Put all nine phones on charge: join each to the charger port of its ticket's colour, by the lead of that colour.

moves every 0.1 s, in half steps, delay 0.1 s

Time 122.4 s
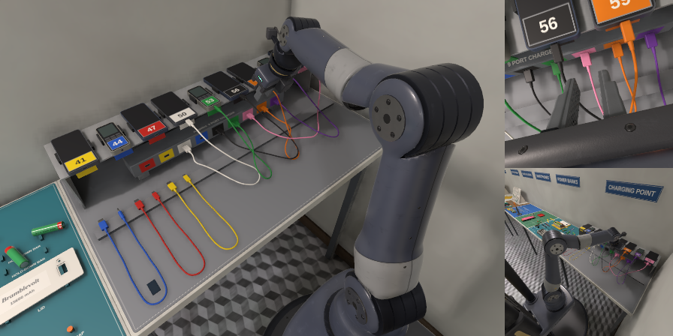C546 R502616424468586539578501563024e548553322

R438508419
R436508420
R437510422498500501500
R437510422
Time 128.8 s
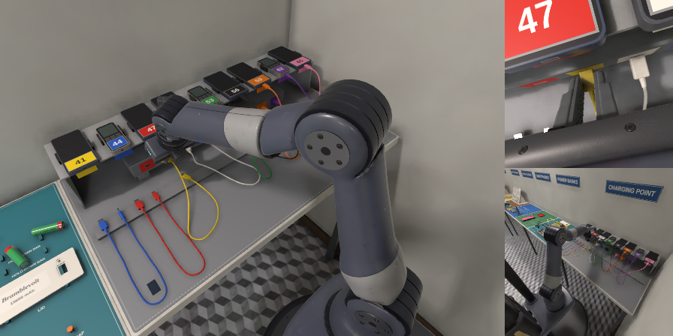C546 R439638387468586539578500563015e525558320

hold
hold
R503498498500500500510
R503498498500500500508
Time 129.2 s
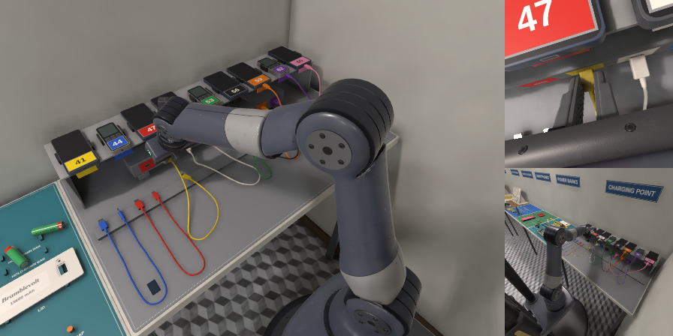C546 R439638387467586540577500563016e525558319

hold
hold
R505492497
R507478490
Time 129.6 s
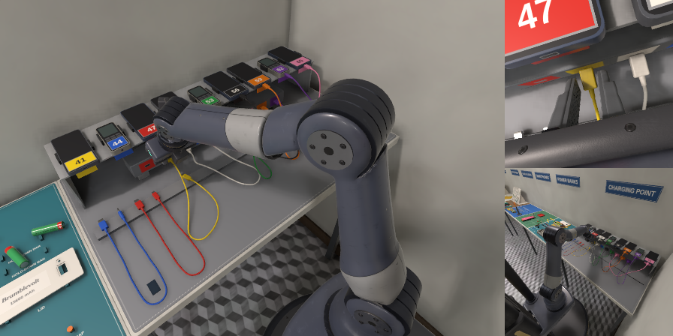C546 R439638387467586540577500563023e525557319

R505474477500500500497
R499482461
R494494443
R489502429
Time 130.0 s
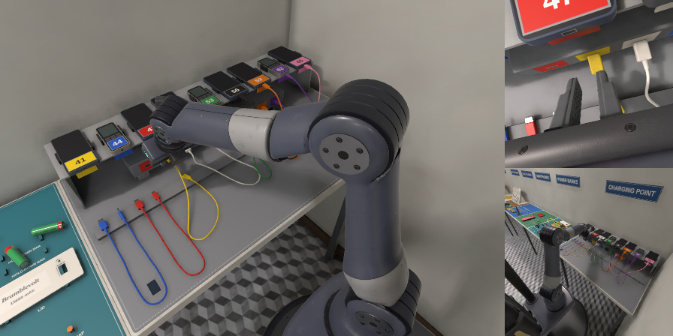C546 R440634380467586540578500563020e528556316

R487504426
R489508432
R491508445
R492506457
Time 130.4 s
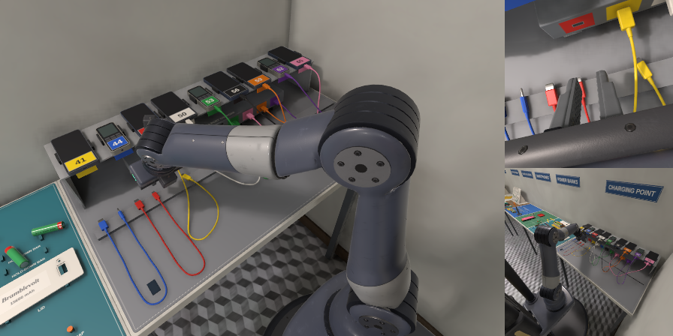C546 R437635365467586540578500563020e530554311

R495504472
hold
hold
hold
R498520504
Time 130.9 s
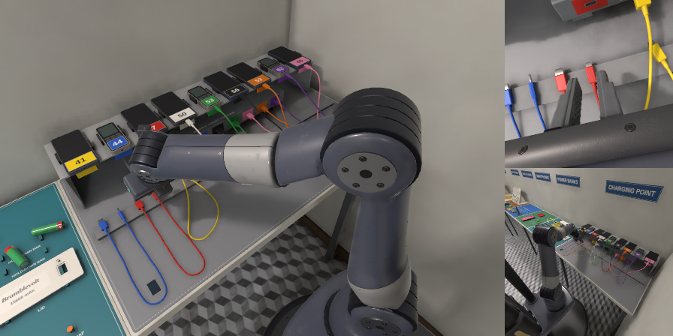C546 R436636360467586540578500563020e530554309

R494540509500502500500
R495542511
R496534508
R499522506
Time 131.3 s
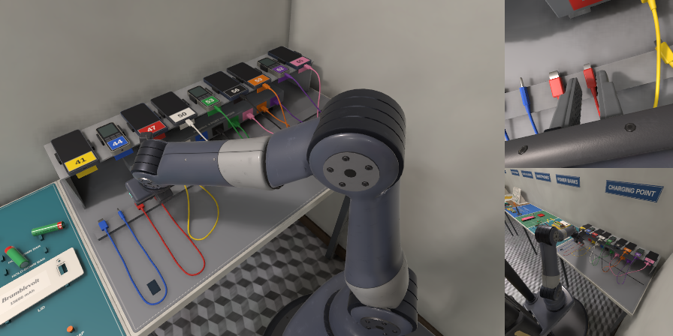C546 R435643361468586540578500563020e526556310

R501512502
hold
hold
R502500499498500501480
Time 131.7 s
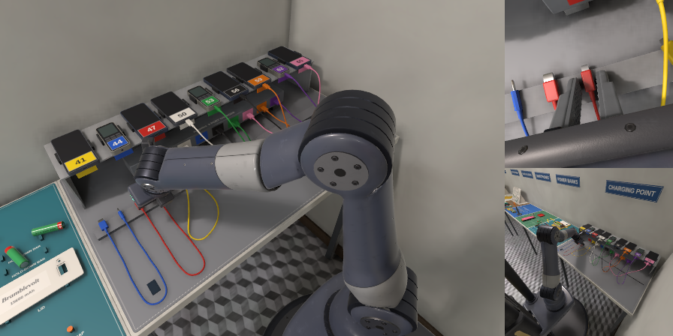C546 R434646362468586540578500562020e524556311

hold
R500500500
hold
hold
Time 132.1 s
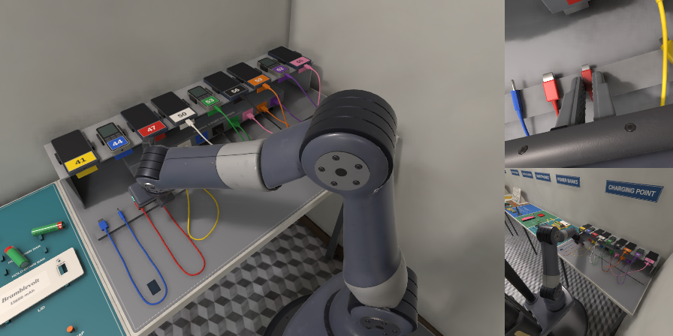C546 R434646362467586540578501562011e524556311

hold
R504482502
R506462505
R511448519
R514442534
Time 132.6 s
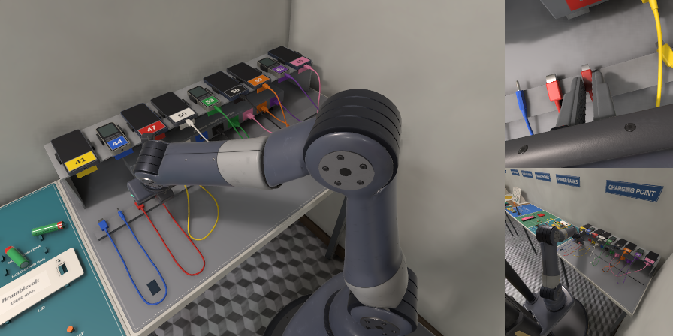C546 R435642362467586540578501562011e526556311

R519438548
R521434554502500499500
R520436552
R517444549
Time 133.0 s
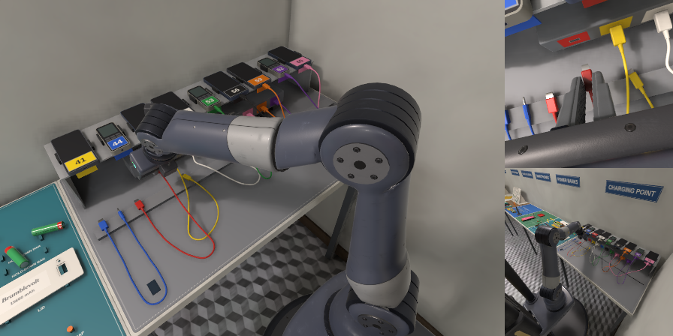C546 R438629372468586540578500563011e530554312

R513456542
R507466534
R500480527
R493494522
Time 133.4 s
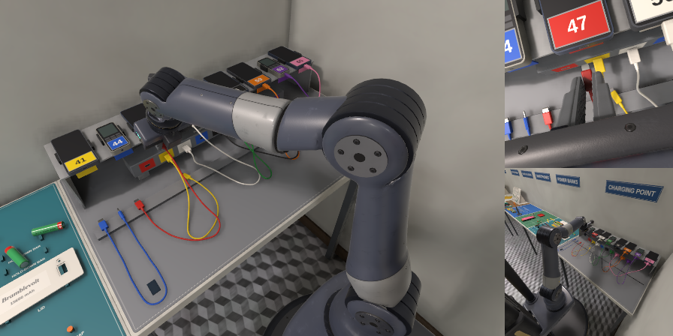C546 R440619381468586540578500563011e531554314

R495500513
R498500504500498500500
R502498499
hold
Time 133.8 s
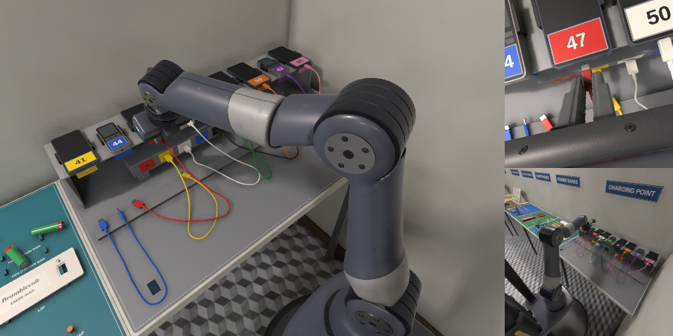C546 R439618384468586540578500563011e530555316

hold
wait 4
R498498501
R497498502501500502500
R495500503
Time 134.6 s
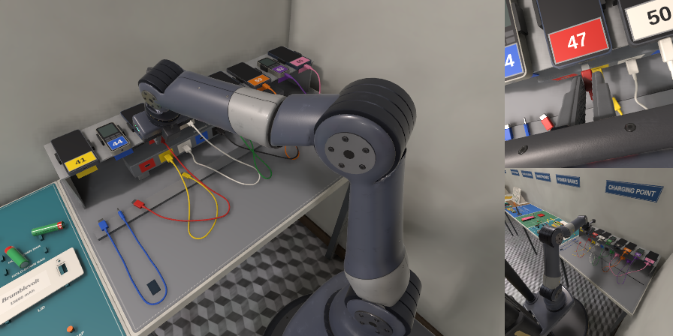C546 R439618384468586540577500563011e529555316

R495500506
R489502515
R485504523
R485504520
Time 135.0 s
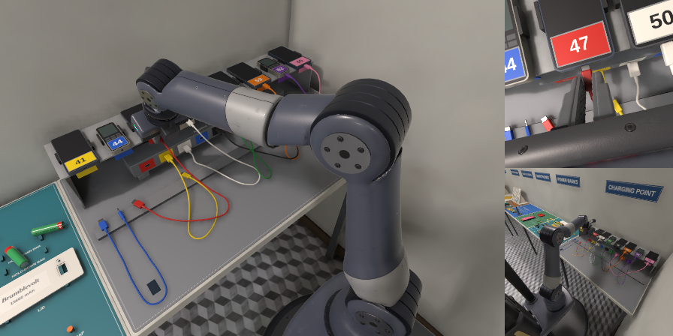C546 R438618385468586540578500563011e528556317

hold
R496502505
R502500496
R504500495
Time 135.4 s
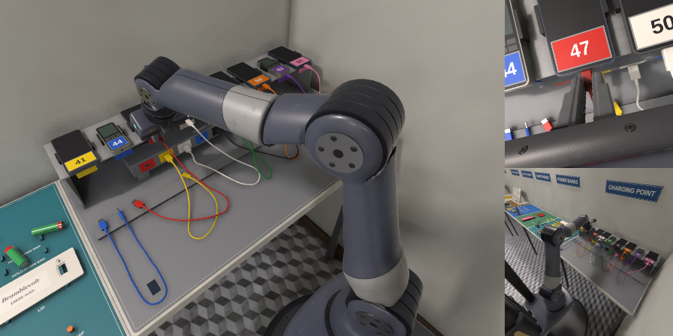C546 R437618386468586539577500563011e527556317

hold
hold
R503500498500500500513
hold
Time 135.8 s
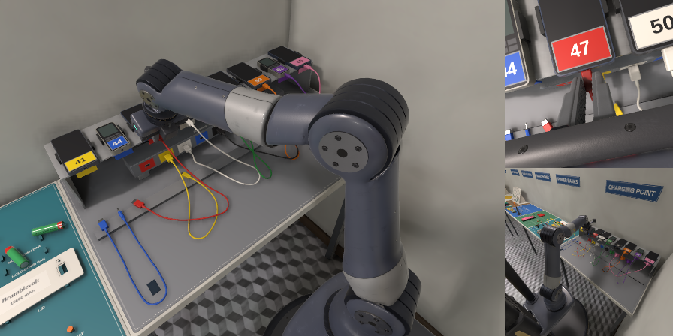C546 R437618386467585541578500563011e528556317

hold
hold
R504490495
R505478487
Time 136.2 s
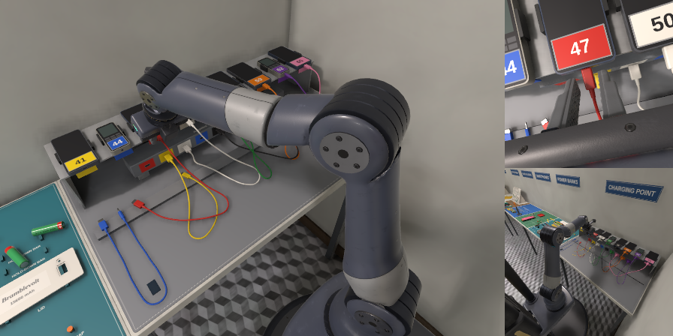C546 R438619385467585541577500563024e528556316

R504476470498496501500
R495486455498490501500
R487506443499484498500
R480524433500482500500
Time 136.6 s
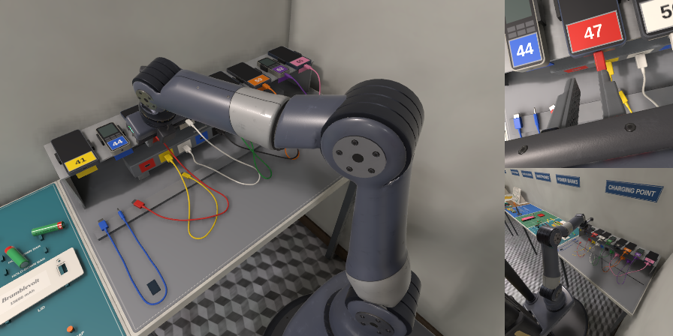C546 R437615379465585539575501566024e531555314

R478544435500480500500
R475558437500478500500
R474560442498480501500
R477556447498480501500
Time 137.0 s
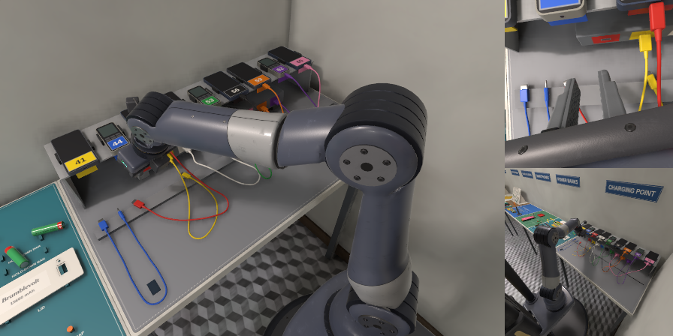C546 R431626363459585532563500578024e531554310

R484548457500480500500
R487538465500478500500
R492522479498484501500
R497508492498492501500
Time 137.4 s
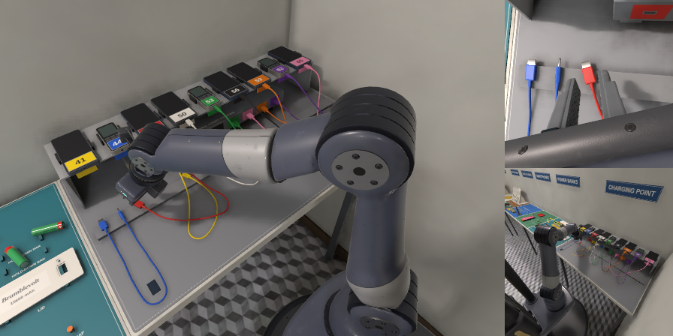C546 R428635355455586526551500586024e529555310

R502500499500498500500
hold
hold
R495520503500502500500
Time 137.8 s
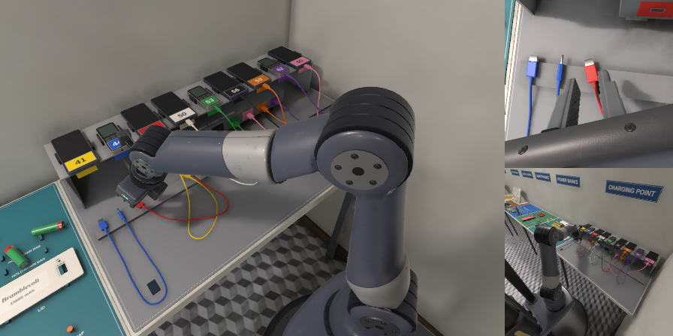C546 R428636354455586525549501587024e528555310

R490540507500504500500
R491544509
R495532506500502500500
R498522504
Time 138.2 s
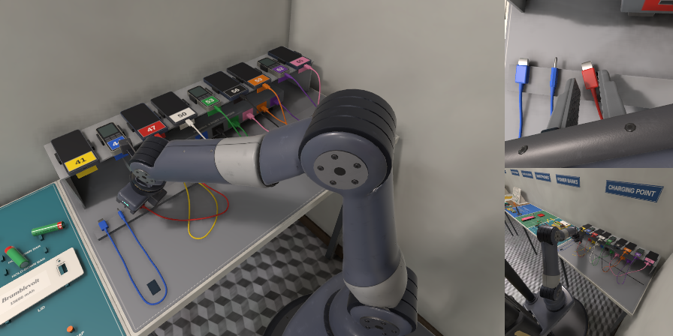C546 R426644355455586526550501586024e524556311

R500510500
hold
R503500500
R503500500500500500476
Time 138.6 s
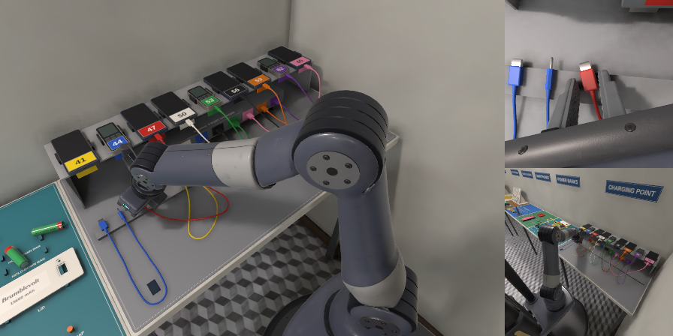C546 R425646355455586526551501586024e523557312

hold
hold
hold
hold
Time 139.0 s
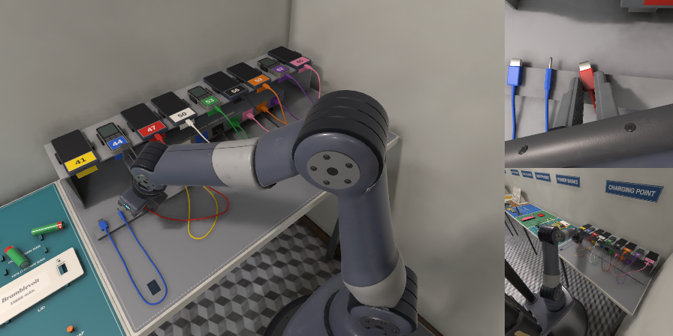C546 R426646355455586526551500586015e523557312

hold
R503484500500502500500
R506470505500506500500
R511468522501514502500
R518474539500522500500
R523478553500526500500
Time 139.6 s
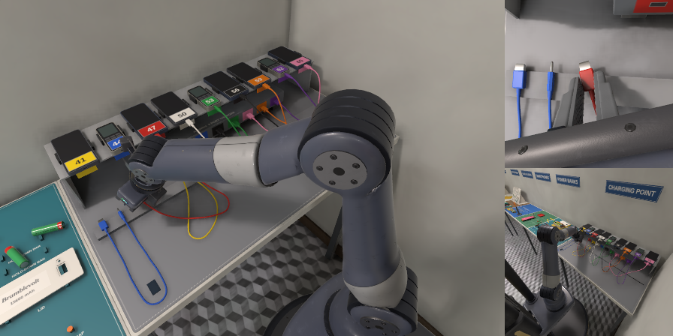C546 R427642357457586529555500583015e524556312

R525482563502526499500
R523488560502524499500
R516492550500524500500
R504494537500520500500
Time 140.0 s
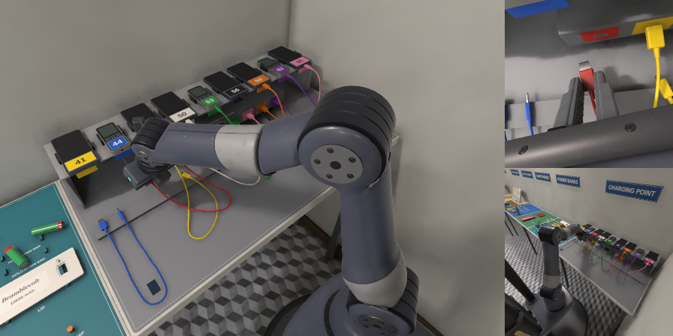C546 R431638370464586536570500571015e524557314

R496500525500514500500
R495502513
hold
hold
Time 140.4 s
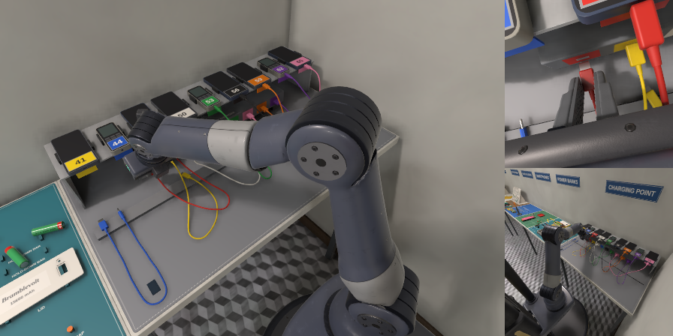C546 R431638375468586540577500563015e521558316

hold
R500498500
R500498503
R496500505500502500500
R496500508
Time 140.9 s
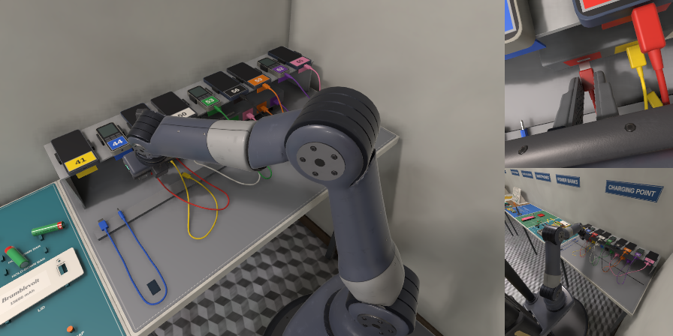C546 R430638376468586540577500563015e521558316

R494498509
R494500512
hold
R496500508
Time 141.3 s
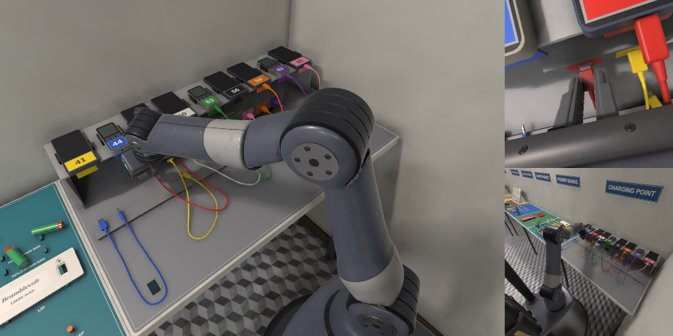C546 R429638377469586540578499563015e520559317

hold
hold
R490502514
R487504519
R488504518
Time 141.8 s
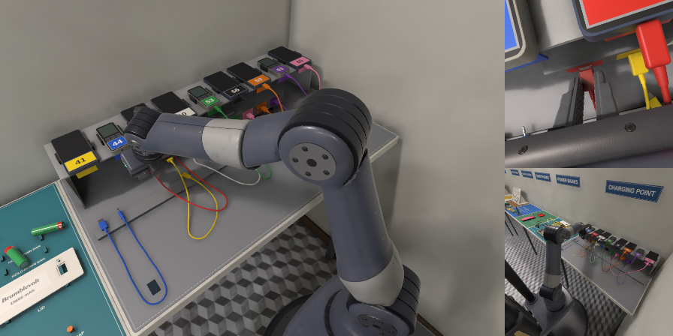C546 R429638378469586540578499563015e519560318

hold
R498500504
R503500498
R505498497
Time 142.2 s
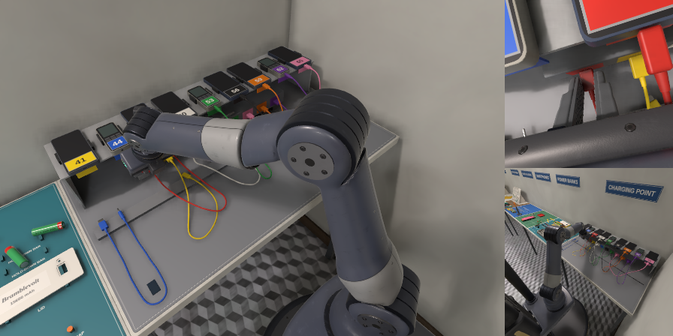C546 R428638378469586540578500563015e519560318

R505498497
R505498497500500500500
hold
R505498497500500500510
R505498497500500500508
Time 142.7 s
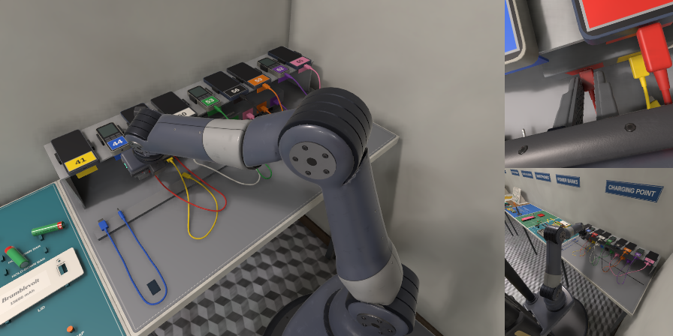C546 R428638378468585541578500563015e519559318

hold
hold
R502496499
R504484492
R505472479500500500494
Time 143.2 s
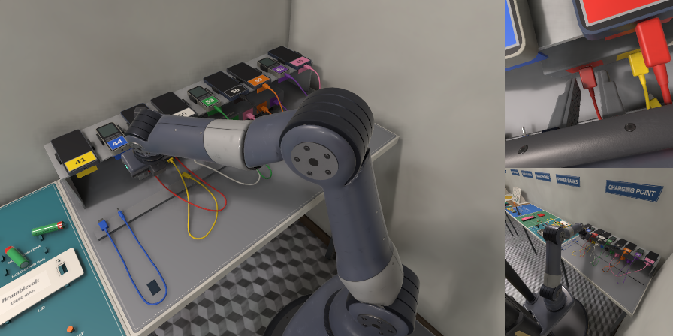C546 R429638377468586541578500563023e520559317

R499476461
R488490442
R475500427
R468506417
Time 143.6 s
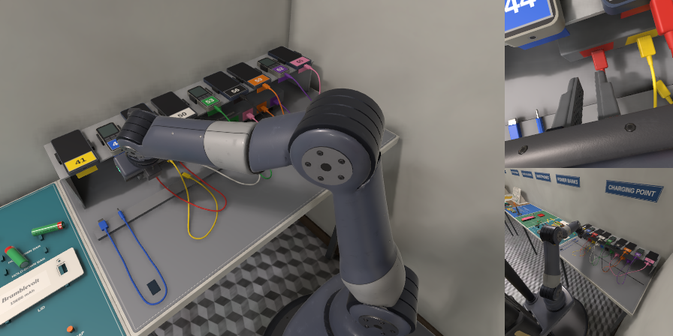C546 R428634369468586541578499563017e522558313

R469508419
R471508425
R476504441498500501500
R483504456
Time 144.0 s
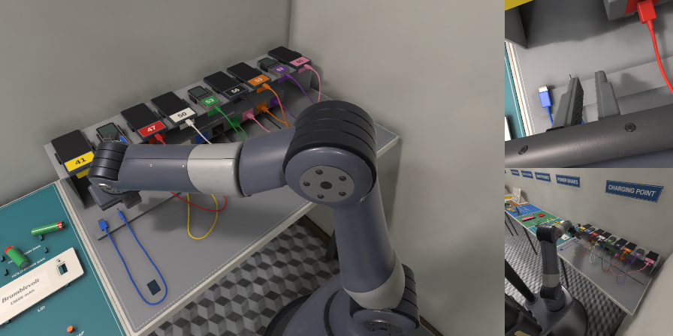C546 R421635352468585541578499563017e519558308

R491502477
hold
R503498500
hold
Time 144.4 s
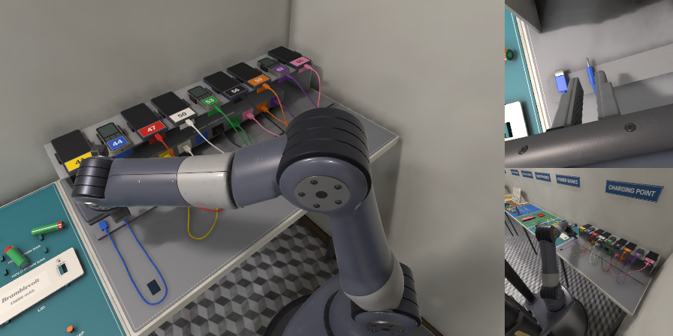C546 R418636345468586541578500563017e517559307

hold
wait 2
R502498503
hold
hold
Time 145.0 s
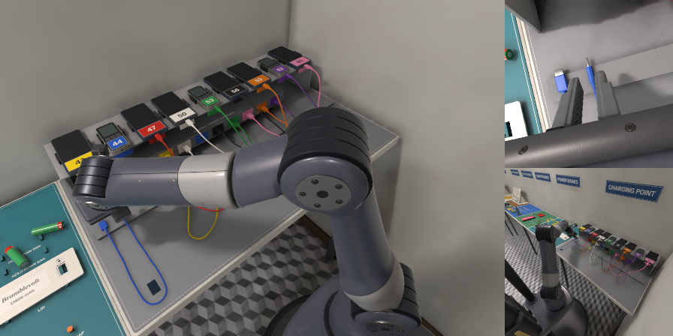C546 R418636346468586540578500563017e517559307

hold
R498520504
R495542506
R495544506
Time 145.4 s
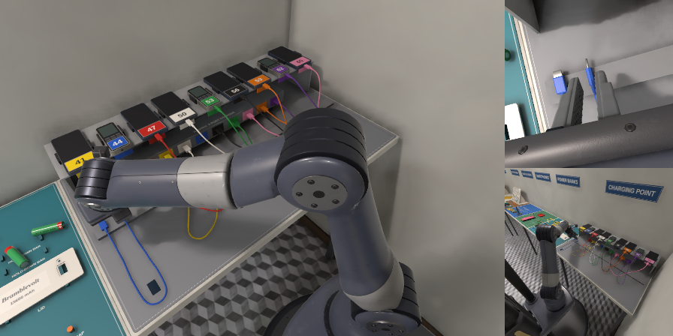C546 R418638346468586540578500563017e516559307

R496534505
R498520504
R501510502
R503504500
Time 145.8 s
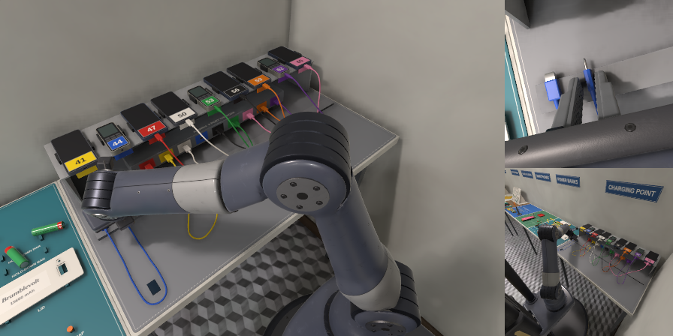C546 R417646347468586540578500563017e513561308

R503500500
hold
R503500500499500498483
hold
hold
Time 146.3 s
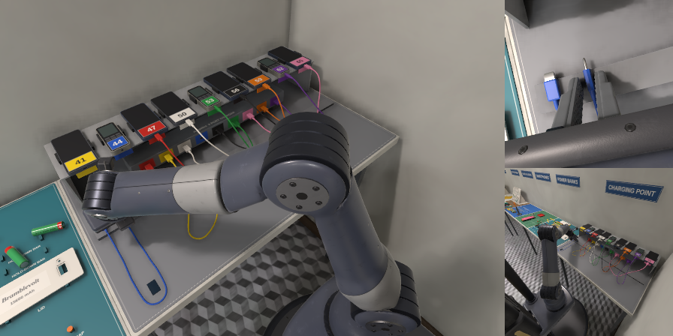C546 R417646347468586540578500563016e512561308

hold
hold
hold
R504482502
R507462507
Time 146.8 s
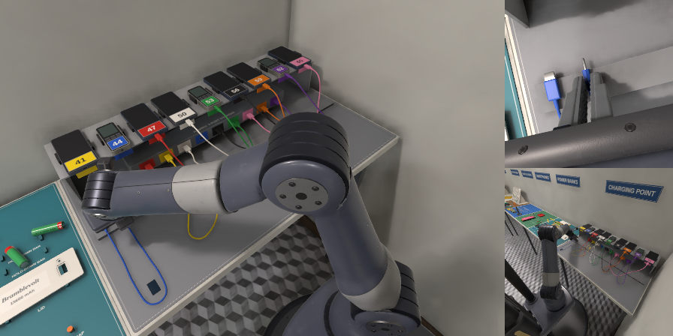C546 R417646347468586540578500563007e512561308

R514448520
R519442533
R522434545
R526432550
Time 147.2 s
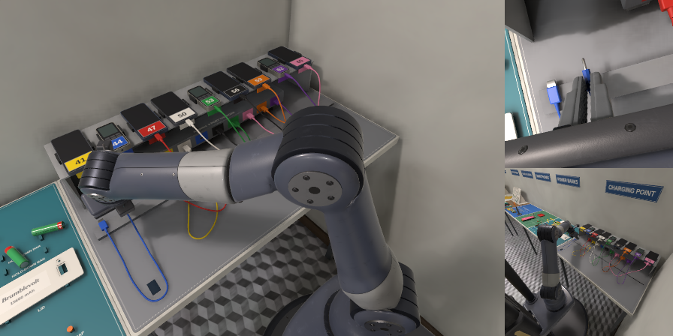C546 R418638350468586540578500563007e517559309

R526438548
R521444544
R515454538
R511466534
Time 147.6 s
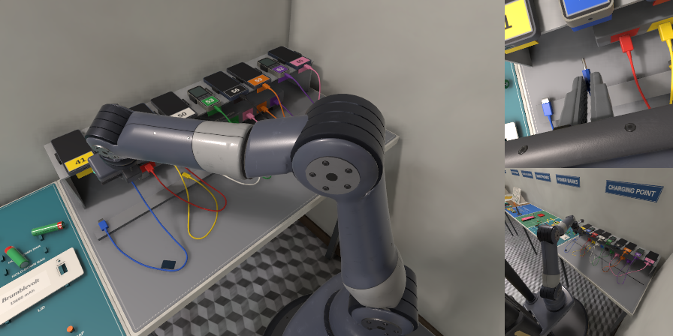C546 R424623362468586540578500563007e522557311

R501480526
R493494522501500502500
R494500512
R500498503
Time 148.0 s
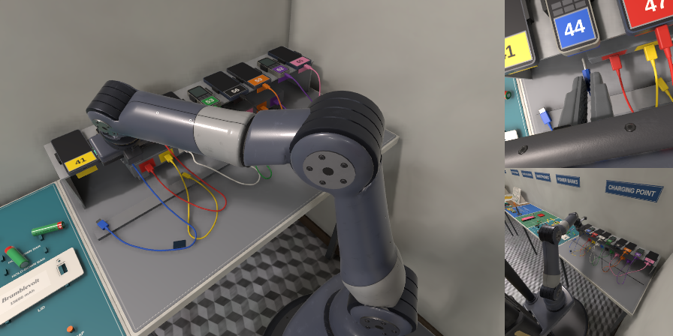C546 R424618367468586540578500563007e521558313

hold
hold
R500498503500498500500
R498496504
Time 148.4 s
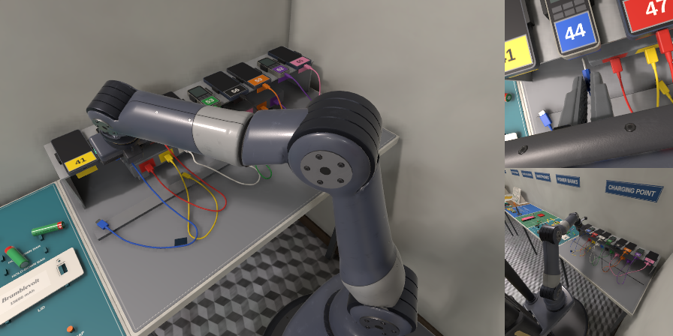C546 R423618368468586540578500563007e521558313

R497498507
R497498507
R494498509
R494498512
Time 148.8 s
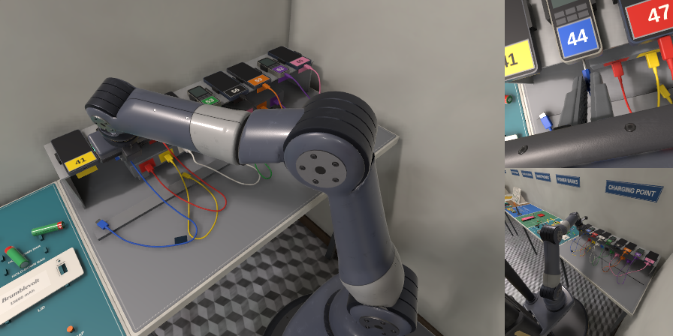C546 R422618370468586540577500563007e520558314

R496500508
hold
hold
R500498503
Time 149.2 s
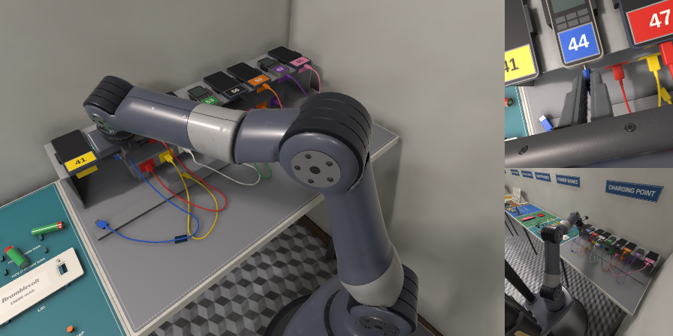C546 R421618371468586540577500563007e519559315

hold
R494500509
R487502519
R485502520
